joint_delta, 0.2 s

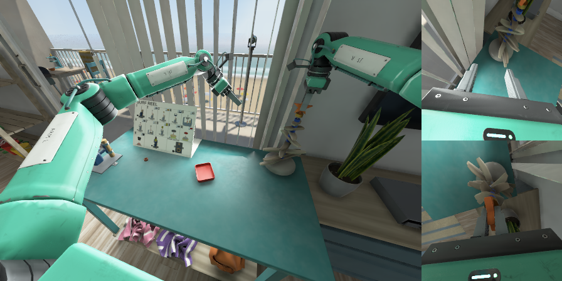R joints 114 14 -107 43 -67 98 -55, 794 -177 352, 0 0 -100, 99 -13 0, 12. L joints 105 35 -89 76 -60 60 -29, 766 95 364, 27 -66 -70, -93 -38 0, 52. Torso joints 554. Base. Head 17 36. Camera 167 26 599, 75 24 -61, 29 -96 -1

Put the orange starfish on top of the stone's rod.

R501505499511501493545489 B500500500
